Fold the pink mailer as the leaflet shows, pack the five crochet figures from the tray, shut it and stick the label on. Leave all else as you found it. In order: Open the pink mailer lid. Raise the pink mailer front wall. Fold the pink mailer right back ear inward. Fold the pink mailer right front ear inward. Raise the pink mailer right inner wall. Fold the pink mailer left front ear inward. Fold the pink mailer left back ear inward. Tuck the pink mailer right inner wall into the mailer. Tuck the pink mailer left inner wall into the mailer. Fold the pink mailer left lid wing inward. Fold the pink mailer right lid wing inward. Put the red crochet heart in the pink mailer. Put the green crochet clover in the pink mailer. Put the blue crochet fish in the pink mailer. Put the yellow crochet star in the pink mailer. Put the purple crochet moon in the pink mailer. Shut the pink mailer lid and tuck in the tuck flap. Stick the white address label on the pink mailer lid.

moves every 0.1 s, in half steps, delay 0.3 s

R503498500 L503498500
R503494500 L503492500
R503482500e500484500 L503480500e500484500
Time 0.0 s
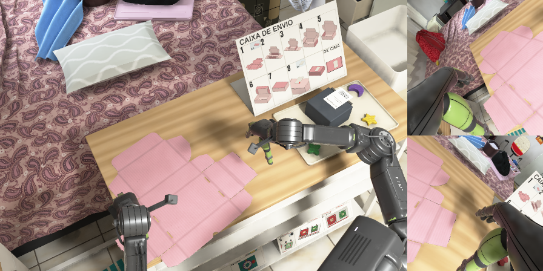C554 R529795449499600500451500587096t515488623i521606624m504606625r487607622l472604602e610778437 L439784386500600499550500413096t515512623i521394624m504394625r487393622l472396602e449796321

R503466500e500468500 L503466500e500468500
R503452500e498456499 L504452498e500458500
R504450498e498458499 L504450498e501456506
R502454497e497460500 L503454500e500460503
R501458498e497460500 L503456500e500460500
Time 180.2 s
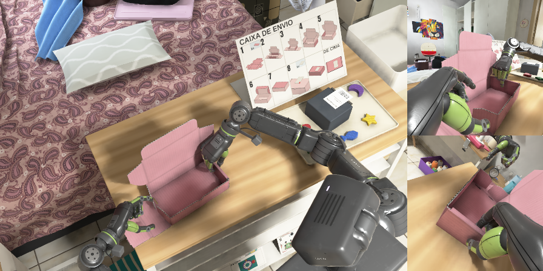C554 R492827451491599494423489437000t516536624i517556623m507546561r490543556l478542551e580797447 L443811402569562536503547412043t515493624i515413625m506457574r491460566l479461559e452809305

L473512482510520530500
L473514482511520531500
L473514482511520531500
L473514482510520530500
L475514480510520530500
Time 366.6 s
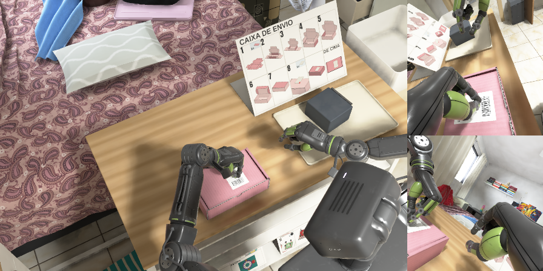C554 R549797454435571527442431543005t515533624i516561625m507544574r490540566l478539559e665756425 L510816436518598488429504430000t511456623i517449625m506455562r490457556l478458551e470787355

L500530497
L500532497
hold
L501532498
hold
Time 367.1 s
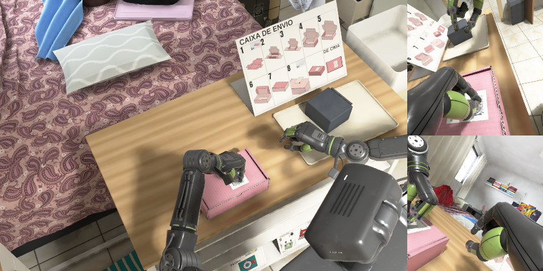C554 R549797454435571527442431543005t515533624i516561625m507544574r490540566l478539559e665756425 L511818434518598489429505430000t511455622i517449625m506455562r490457556l478458551e470789353

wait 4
R496500502
hold
hold
hold
R511494506500498500500t500487500i499513500 L501508498t506482492i504521489m500500501r500500501
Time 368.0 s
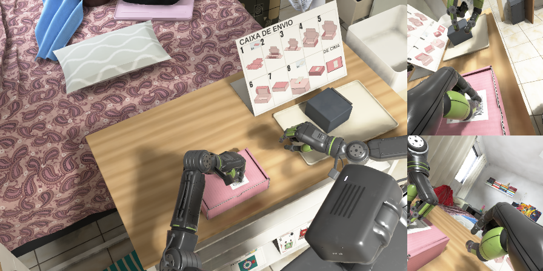C554 R548797453435571527442431543005t515533624i516561625m507544574r490540566l478539559e665757425 L511818434518598490429505430000t511455622i517449625m506455562r490457556l478458551e470789353

R521488509500494503500t500475500i499525500 L500482497t504507501i500496500m500501505r500501502l501502502
R525484507500492503500t500467500i499533500 L487454490498498499500t503536503i498469502m500502508r500501505l500501504
R524482501500492503500i500523500 L470436480502494501500t503541502i498456500m500500506r500502505l500502505e468474486
R524480498503492502500 L448446463503488502500t501538500m500500504r500501504l500501504e456480466
R521482499503494502500 L431462452504484505500i500481498m500500505l500500502
R513490500502496501500 L425472447504484505500r500500502l500500502
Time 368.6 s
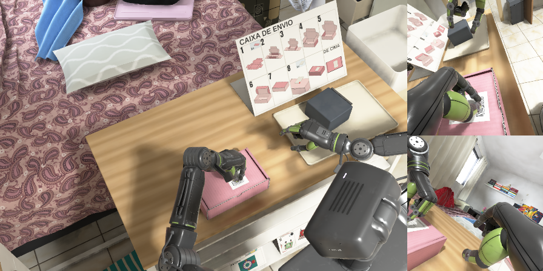C554 R552795456433570525442430541039t515511625i515584626m507544574r490540566l478539559e667751423 L511814434518598488429504429000t514465624i517442626m506456567r490458558l479460553e469787354

L423472449504484505500r500500502
L424474451504484505500r500500502
R500498497 L422472450504482505500r500500502l501500502
L423472449504482505500
L423474449504484505500r500501501
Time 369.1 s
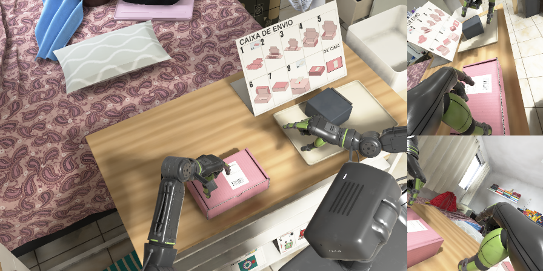C554 R556792456431569523441429537058t515497624i515596626m507544574r490540566l478539559e669743421 L495805424515599493438504422057t515502624i515404625m506457574r490459563l478460557e457784339

L423474449504484505500r500501501
L428474452504484505500
L455484470502490504500
L484494488
hold
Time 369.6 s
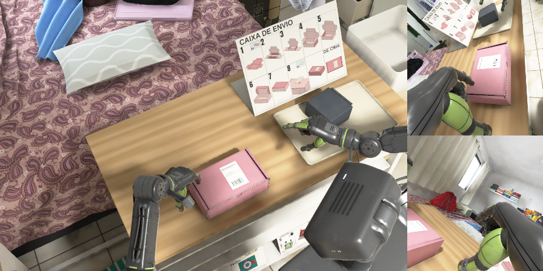C554 R556792456431569523441429537058t515497624i515596626m507544574r490540566l478539559e669743421 L474798411510599499451504413057t515503624i515404625m506457574r490459565l479461559e449781322

hold
hold
hold
R501496496
R500496493
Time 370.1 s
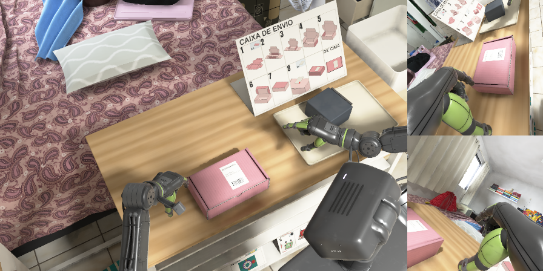C554 R556792456431569523441429537058t515497624i515596626m507544574r490540566l478539559e669743421 L466795406508600501457504410057t515503624i515404625m506457574r490460566l479461560e447779317

R500496493
hold
hold
hold
hold
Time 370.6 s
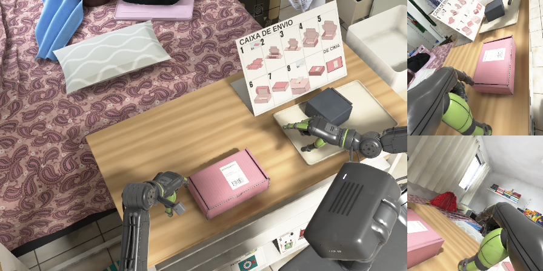C554 R556792455431569523441429537058t515497624i515596626m507544574r490540566l478539559e669743421 L466795406508600501457504410057t515503624i515404625m506457574r490460566l479461560e447779317

hold
hold
hold
hold
hold
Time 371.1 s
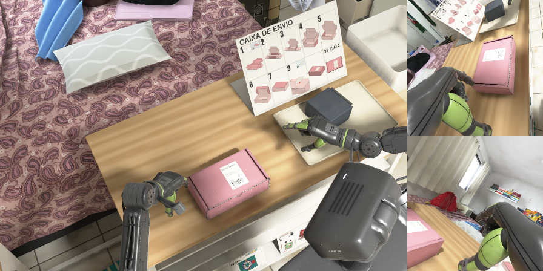C554 R556792455431569523441429537058t515497624i515596626m507544574r490540566l478539559e669743421 L466795406508600501457504410057t515503624i515404625m506457574r490460566l479461560e447779317

hold
hold
hold
hold
hold
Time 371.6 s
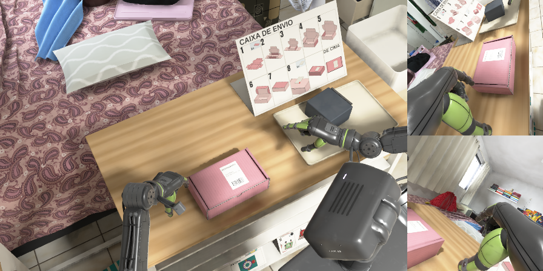C554 R556792455431569523441429537058t515497624i515596626m507544574r490540566l478539559e669743421 L466795406508600501457504410057t515503624i515404625m506457574r490460566l479461560e447779317

done
